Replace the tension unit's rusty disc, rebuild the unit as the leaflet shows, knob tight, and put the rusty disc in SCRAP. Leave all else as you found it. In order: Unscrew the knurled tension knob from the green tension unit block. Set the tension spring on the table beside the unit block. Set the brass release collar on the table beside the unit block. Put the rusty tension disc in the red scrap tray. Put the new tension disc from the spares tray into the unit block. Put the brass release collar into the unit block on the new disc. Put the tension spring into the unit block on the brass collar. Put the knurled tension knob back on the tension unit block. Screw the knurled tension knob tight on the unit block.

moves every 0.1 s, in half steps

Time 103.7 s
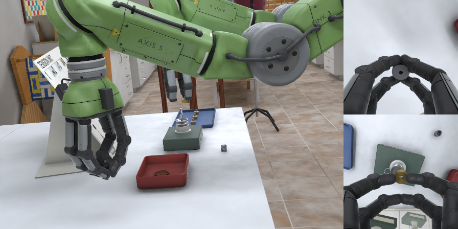C514 R499561529500600500511500401013t519486630i518515631m482506631r482494631e573520534 L466563424500600500570500571000t519506646i518493646m482494646r482506646e539524432

R485502513500536500500
R489504511500534500500
R491504509500528502500
R494504504500516502500
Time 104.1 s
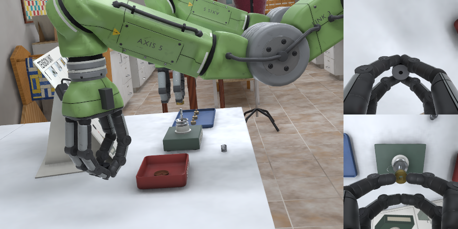C514 R496562531500600500489500401013t519486630i518515631m482506631r482494631e570521534 L466563424500600500570500571000t519506646i518493646m482494646r482506646e539524432

R498506504
R500506502
R500504502
R502502502
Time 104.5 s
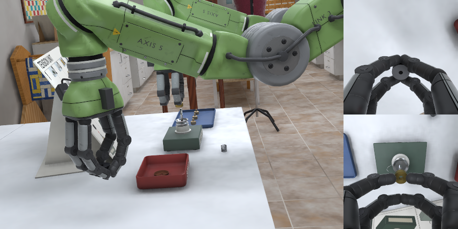C514 R495563531500600500487500401013t519486630i518515631m482506631r482494631e569522535 L466563424500600500570500571000t519506646i518493646m482494646r482506646e539524432

Rt500503498i499493497
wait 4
R504498500
hold
hold
hold
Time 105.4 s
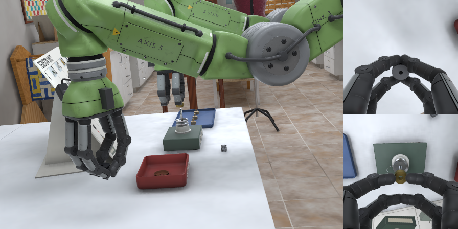C514 R495564531500600500487500401013t519486630i518515631m482506631r482494631e570523535 L466563424500600500570500571000t519506646i518493646m482494646r482506646e539524432

R504502502
R506504502
R506506500
R504504500
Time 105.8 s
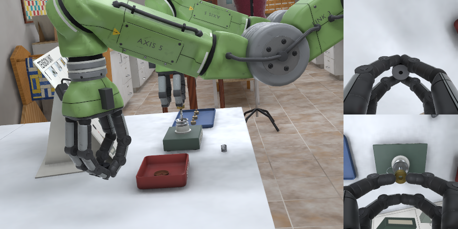C514 R496565531500600500488500401013t519486630i518515631m482506631r482494631e570523535 L466563424500600500570500571000t519506646i518493646m482494646r482506646e539524432

R502504502
R502506502
R502506502
R502504500
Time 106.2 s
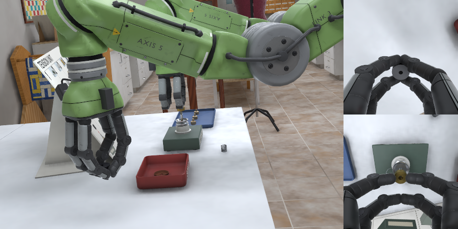C514 R496566531500600500487500401013t519486630i518515631m482506631r482494631e570524535 L466563424500600500570500571000t519506646i518493646m482494646r482506646e539524432

hold
hold
hold
R502508502
R502518502
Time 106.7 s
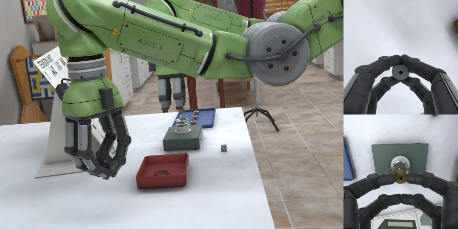C514 R495567531500600500488500401013t519486630i518515631m482506631r482494631e570525535 L466563424500600500570500571000t519506646i518493646m482494646r482506646e539524432

R502522502
R502522502t500503499i499494496
R504518500
R504514500
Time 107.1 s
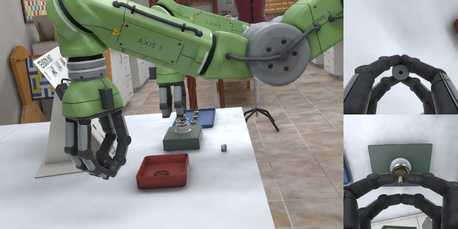C514 R496572531500600500487500401013t519486631i518514630m482506631r482494631e571527535 L466563424500600500570500571000t519506646i518493646m482494646r482506646e539524432

hold
Rt500504498i499495498
hold
R502500502
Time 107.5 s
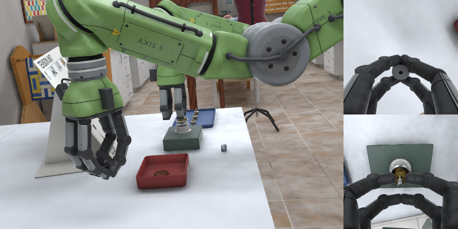C514 R496573531500600500488500401013t519486631i518514630m482506631r482494631e571528535 L466563424500600500570500571000t519506646i518493646m482494646r482506646e539524432

Rt500503498i499496498m500495497r500505497
R502498502t500501499i500498499m500498499r500502499
R502496502t500499500i500501500m500501500r500499500
Rt500498500m500501500r500499500
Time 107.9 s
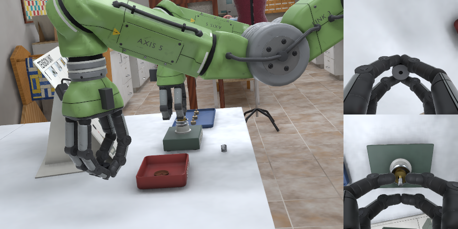C514 R495573531500600500487500401013t519485631i518515630m482506631r482494631e571528535 L466563424500600500570500571000t519506646i518493646m482494646r482506646e539524432

R504496500t500497500i500503500m500502500r500498500
R504496500t500494500i500507500m500510499r500490499
R502494500t500496500i500506500m500511499r500489499
R502486502t500499500i500503501
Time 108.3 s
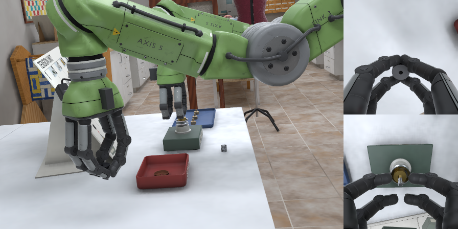C514 R496572531500600500487500401024t519480631i518520630m482514630r482486631e571527535 L466563424500600500570500571000t519506646i518493646m482494646r482506646e539524432

R502474502i500499500
R504462500i500498500
R508456495i500498500
R519462485
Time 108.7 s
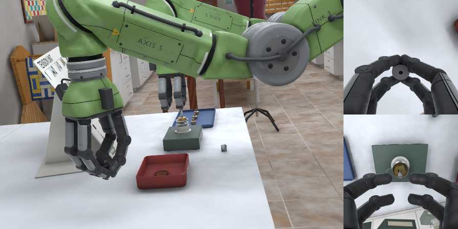C514 R496565531500600500487500401022t519481631i518519631m482518630r482482631e571524534 L466563424500600500570500571000t519506646i518493646m482494646r482506646e539524432

R532474472e519480491 Le498500500
R547488457500500498500e535486488 Le498502500
R560498444
R566504439
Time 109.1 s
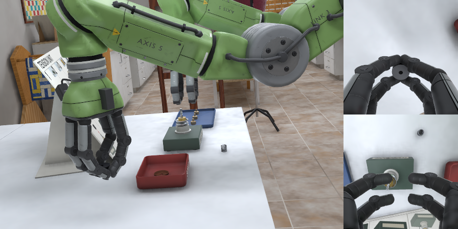C514 R504561523500600500487500401022t519481631i518519631m482519630r482482631e579522532 L466563424500600500570500571000t519506646i518493646m482494646r482506646e539524432

R564510442e549504491 Le498500500
R555524450
R541538461
R528552474
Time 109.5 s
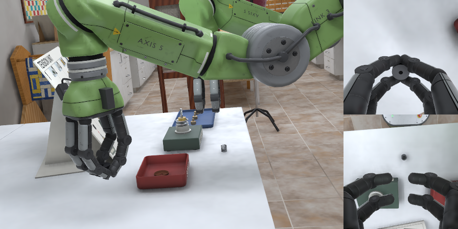C514 R517567510500600501487501401022t519481631i518519631m482519630r482482631e588525531 L466563424500600500570500571000t519506646i518493646m482494646r482506646e539524432

R517558487
R508550495
R504536500
R504518502
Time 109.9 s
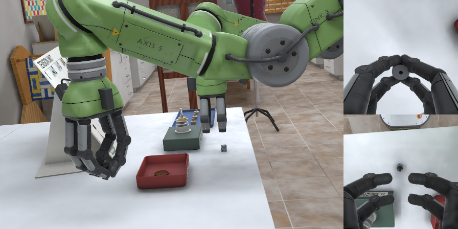C514 R519578508501600500487500401022t519481631i518519631m482519630r482482631e591531531 L466563424500600500570500571000t519506646i518493646m482494646r482506646e539524432

hold
hold
hold
R498512502
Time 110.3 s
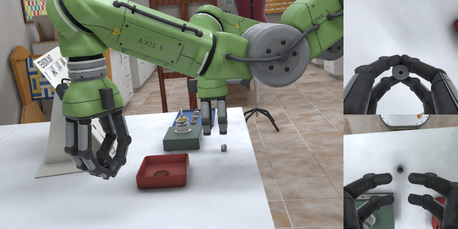C514 R519578508500600500487500401022t519481631i518519631m482519630r482482631e591532531 L466563424500600500570500571000t519506646i518493646m482494646r482506646e539524432

R496526502
R500536502
R502538502
R502532502
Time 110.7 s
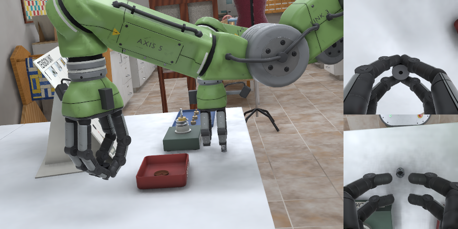C514 R518586509501600500487500401022t519481631i518519631m482519630r482482631e591534531 L466563424500600500570500571000t519506646i518493646m482494646r482506646e539524432

R502522502
R504512502
hold
R502498500
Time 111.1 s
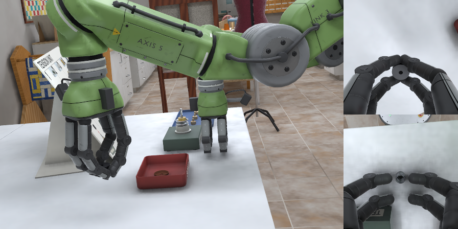C514 R519589509500600500487500401022t519481631i518519631m482519630r482482631e592536532 L466563424500600500570500571000t519506646i518493646m482494646r482506646e539524432

hold
Rt500503500i500497500m500498500r500503500
Rt500505500i500495500m500495500r500505500
Ri500495500r500505500
Rt499504500i500495500m500495500r500505500
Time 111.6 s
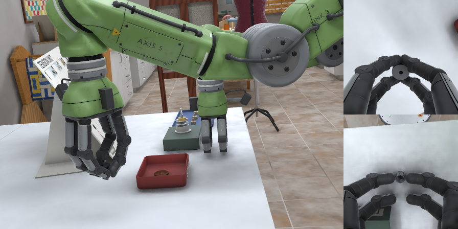C514 R519589509500600500487500401013t519485631i518515631m482515630r482486631e592536531 L466563424500600500570500571000t519506646i518493646m482494646r482506646e539524432

Rt499503500i500495500m500495500r500505500
Rt500498500i500500499m500495500r500505500
Ri500500499m500495500r500505500
Rm500495500r500505500
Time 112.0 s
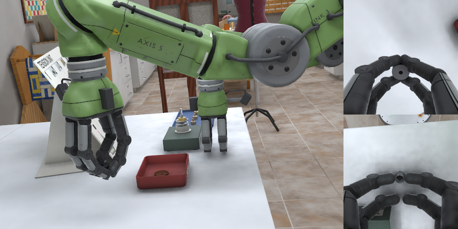C514 R519589509500600500487500401013t519484631i518513631m482509630r482491631e592536531 L466563424500600500570500571000t519506646i518493646m482494646r482506646e539524432

Rm500495500r500505500
Rt500503499i500498499m500499499r500501499
R502498502t500505499i500496499m500498498r500503498
R502492502t500506500i500495501m500497500r500502500
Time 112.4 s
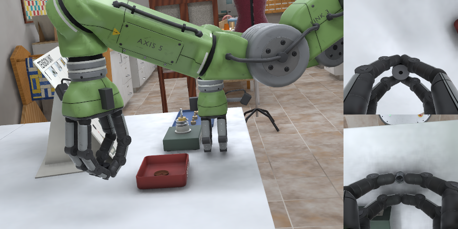C514 R519589509500600500487500401011t519486631i518513630m482507630r482494630e592536531 L466563424500600500570500571000t519506646i518493646m482494646r482506646e539524432

R502482502t500502499i500498499m500497499r500503499
R502468502i500497497m500496498r500504498
R502454502
R500436502i500497498
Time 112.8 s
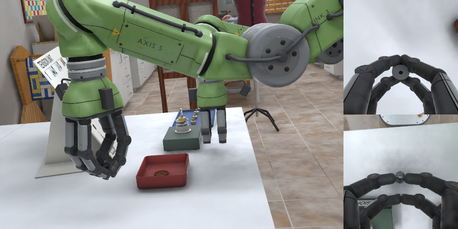C514 R519582509500600500487500401010t519486631i518512630m482506631r482494631e591534531 L466563424500600500570500571000t519506646i518493646m482494646r482506646e539524432

R496424506
R487424515
R474432526
R459448541
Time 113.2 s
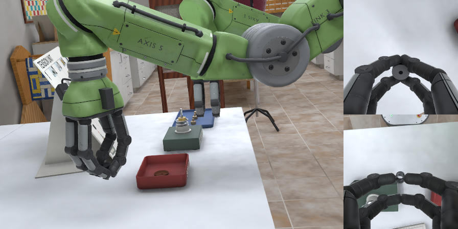C514 R515566512500600500487500401010t519486631i518512630m482506630r482494631e587526531 L466563424500600500570500571000t519506646i518493646m482494646r482506646e539524432

R447464554
R442478560
R440492562
R446500556
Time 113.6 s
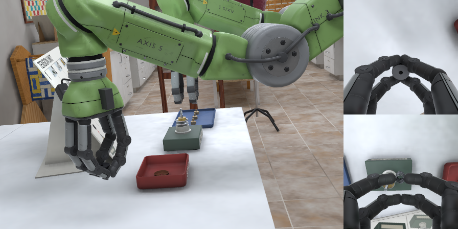C514 R502562524501600500487500401010t519486631i518512630m482506630r482494631e575521533 L466563424500600500570500571000t519506646i518493646m482494646r482506646e539524432

R457504545
R474510528
R489514515
R498510506
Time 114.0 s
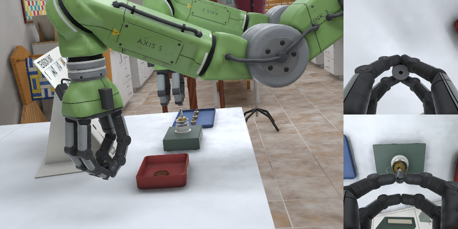C514 R495564531501600500487500401010t519486631i518512630m482506630r482494631e569521535 L466563424500600500570500571000t519506646i518493646m482494646r482506646e539524432

hold
hold
hold
R500502502
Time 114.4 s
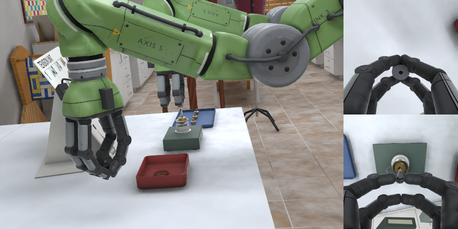C514 R495564531500600500487500401010t519486631i518512630m482506630r482494631e570521535 L466563424500600500570500571000t519506646i518493646m482494646r482506646e539524432

R500506502
R502506502
R502506502
R502504500
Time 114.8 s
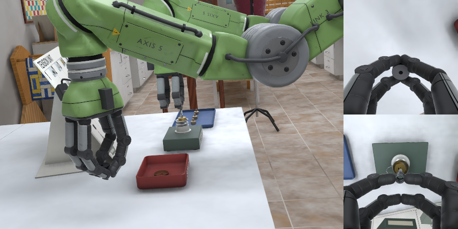C514 R495566531501600500487500401010t519486631i518512630m482506630r482494631e570522535 L466563424500600500570500571000t519506646i518493646m482494646r482506646e539524432

R502504500
R502504500
R502504502
R504502502
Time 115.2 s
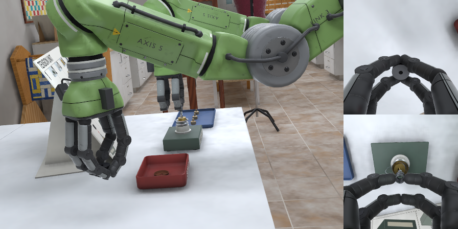C514 R495567531500600500487500401010t519486631i518512630m482506630r482494631e570522535 L466563424500600500570500571000t519506646i518493646m482494646r482506646e539524432

hold
hold
hold
R502508500
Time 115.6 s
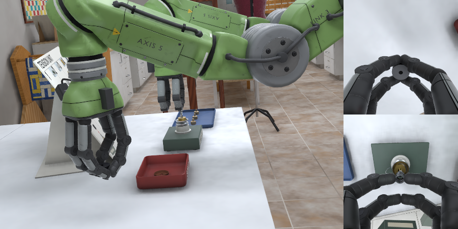C514 R495567531500600500487500401010t519486631i518512630m482506630r482494631e570523535 L466563424500600500570500571000t519506646i518493646m482494646r482506646e539524432

R502518500
R502520502
R502516502
R502508502
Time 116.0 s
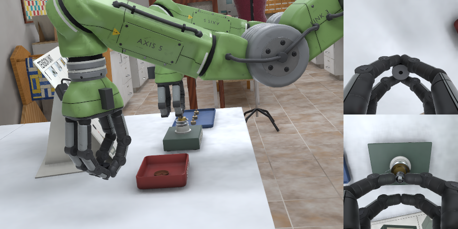C514 R495571531501600500487500401010t519486631i518512630m482506630r482494631e570525535 L466563424500600500570500571000t519506646i518493646m482494646r482506646e539524432

hold
hold
Ri500498500m500498499r500503499 L507496516500506500500
R502496500t500501500i500499500m500499500r500501500 L512496533500512500500
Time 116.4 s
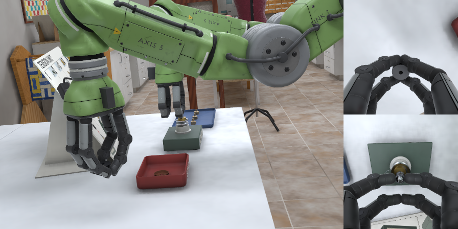C514 R495571531500600500487500401011t519486630i518513630m482507631r482494631e570525535 L466563426500600500573500569000t519506646i518493646m482494646r482506646e539524433

Rt500499500i500501500m500501500r500499500 L520494557500514500500
R504496502t500498500m500501500r500499500 L527492574500514500500
R504496502i500502499m500502499r500498499 L532492588500514500500
R502494502t500497500i500503500m500503500r500497500 L532492594500514500500
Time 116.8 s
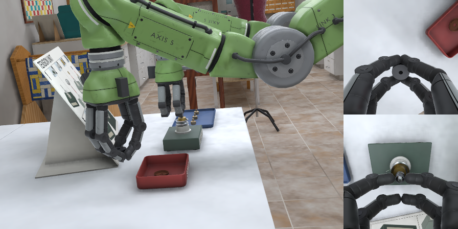C514 R495571531500600500487500401014t519484631i518514630m482508630r482492631e570525535 L472562443500600500580500561000t519506646i518493646m482494646r482506646e544526439

R502484502t500495500i500506500m500507500r500493500 L533490596502516500500
R502470502t500496500m500510500r500490500 L533490596502516498500
R504460502t500499500i500502501 L535492596500514498500
R505454510t500501500 L533492596500514500500
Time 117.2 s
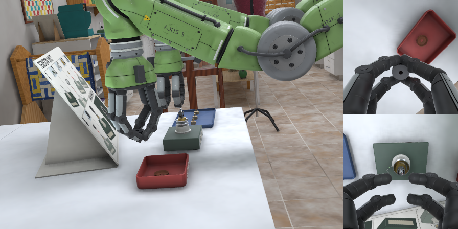C514 R495564532500600500487500401023t519480631i518519631m482518631r482483631e570522535 L479560464500600499586500551000t519506646i518493646m482494646r482506646e549525448

R508462530i500499500 L533492596502514500500
R511474551 L535494596502516500500
R517488573 L533494596502516500500
R520498591 L533494596502514500500
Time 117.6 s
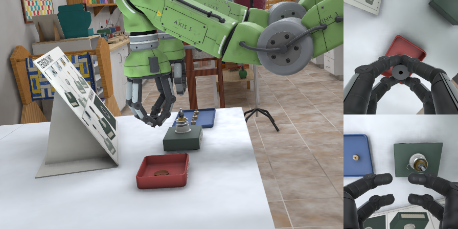C514 R497559545500600500487500401021t519481631i518518630m482519631r482482631e571519538 L485559486500600500591500541000t519506646i518493646m482494646r482506646e551524456

R523504599 L533494598500514500500
R523502599 L533496596500514500500
R523502597 L532496594502514500500
R523502597 L532498594502516500500
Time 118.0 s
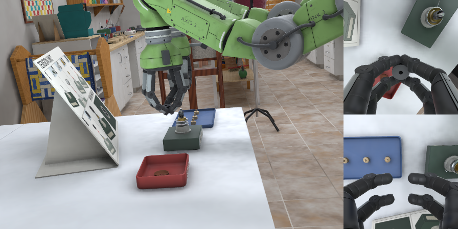C514 R502560567500600499487499401021t519481631i518518630m482519631r482482631e573518545 L492558507500600500595500530000t519506646i518493646m482494646r482506646e552524466

R523502597 L532498592502516500500
R520502595e498484532 L532498590502514500500
R520502587e496482532 L529500580502514500500
R519500579e496492530 L524504565502514500500e500488534
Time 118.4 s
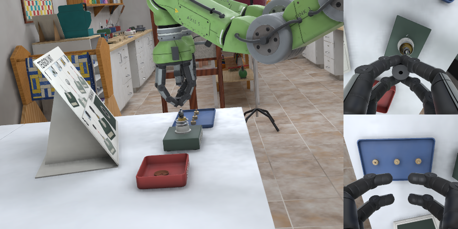C514 R506562588500600499487499401021t519481631i518518630m482519631r482482631e573516553 L498559527500600499598500519000t519506646i518493646m482494646r482506646e552522476

R516500559e494494524 L517510541502516500500
R511498537 L509514519502514500500
R505498516 L504510502502508500500
R502496502
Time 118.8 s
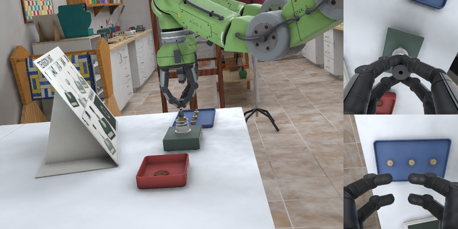C514 R508562595500600499487499401021t519481631i518518630m482519631r482482631e573515557 L499561531501600500599499511000t519506646i518493646m482494646r482506646e552521480

hold
L504498498
hold
hold
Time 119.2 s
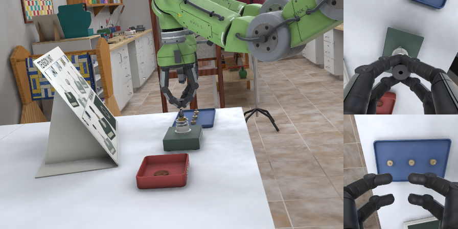C514 R508562595500600500487500401021t519481631i518518630m482519631r482482631e573515556 L500561531501600500599499511000t519506646i518493646m482494646r482506646e552522479

L502500496
R502498496 L501500492
hold
R502498496
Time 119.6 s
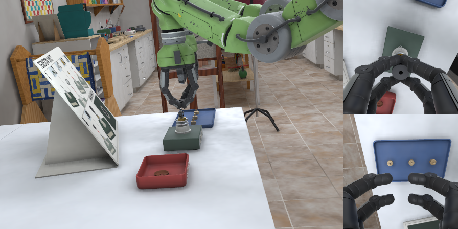C514 R508562595500600500487500401021t519481631i518518630m482519631r482482631e573515556 L500562531501600500599499511000t519506646i518493646m482494646r482506646e552522479

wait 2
R502498498
L502500498
L502502496
L502504496500502502500
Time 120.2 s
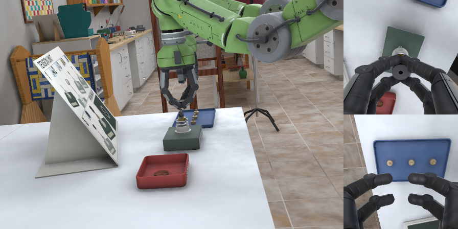C514 R508562595500600500487500401021t519481631i518518630m482519631r482482631e573515556 L500562531501600500599499511000t519506646i518493646m482494646r482506646e552522479

L502506496500508502500
L502506498500516500500
L502504498500526500500
L502504498500530500500
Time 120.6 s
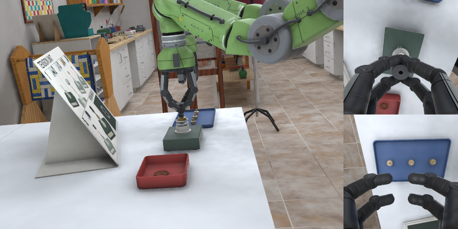C514 R508562595500600500487500401021t519481631i518518630m482519631r482482631e573515556 L499564531500600500600500499000t519506646i518493646m482494646r482506646e553523479

L504504498500524500500
L502500498500520500500
L502500498500550500500
L502500498500584500500
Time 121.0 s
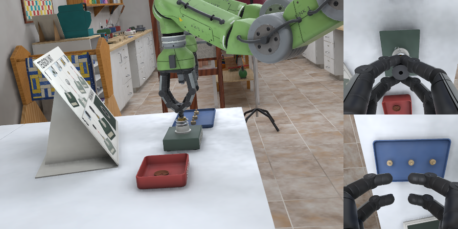C514 R508562595500600500487500401021t519481631i518518630m482519631r482482631e573515556 L499564531500600500596500473000t519505646i518493646m482494646r482506646e553522479

L502500498500602500500
L504500498500608500500
L504500498500608500500
L502500498500610500500
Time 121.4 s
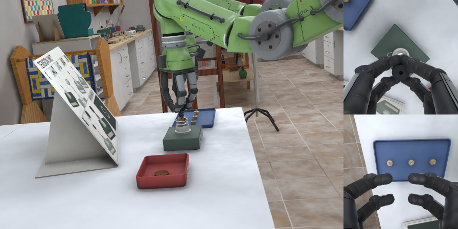C514 R508562595500600500487500401021t519481631i518518630m482519631r482482631e573515556 L499564531500600500548500412000t519505646i518493646m482494646r482506646e553520478

L502500498500610500500
L504500498500610500500
L502500498500610500500
L502500498500610500500
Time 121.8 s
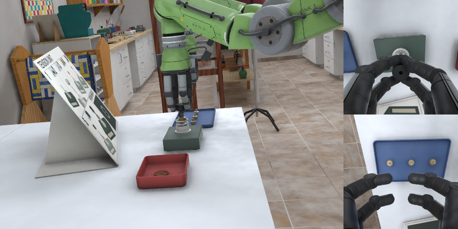C514 R508562595500600500487500401021t519481631i518518630m482519631r482482631e573515556 L499564531500600500467500406000t519505646i518493646m482494646r482506646e554518478

L502500498500610500500
L502500498500610500500
L502500498500608500500
L502500498500610500500
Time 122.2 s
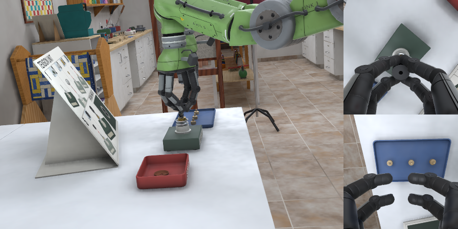C514 R508562595500600500487500401021t519481631i518518630m482519631r482482631e573515556 L499564531500600500408500461000t519505646i518493646m482494646r482506646e554515478

L502500498500610500500
L502500498500608500500
L502500498500610500500
L502500498502610500500
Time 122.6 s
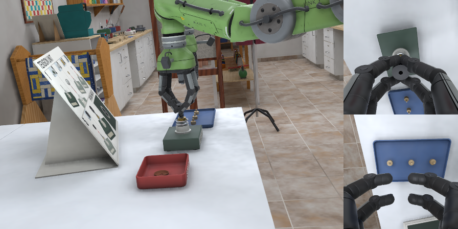C514 R508562595500600500487500401021t519481631i518518630m482519631r482482631e573515556 L499564531500600499409500542000t519505646i518493646m482494646r482506646e554512477

L502500498502608500500
L502500498500610500500
L502498498500610502500
L502498498502610500500
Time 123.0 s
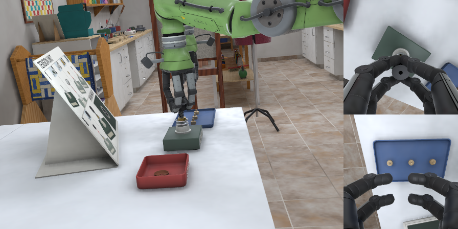C514 R508562595500600500487500401021t519481631i518518630m482519631r482482631e573515556 L499564531500600500470500595000t519505646i518493646m482494646r482506646e555509477

L502500498502610500500
L502498498500608500500
L502498498500608500500
L502500498500610500500
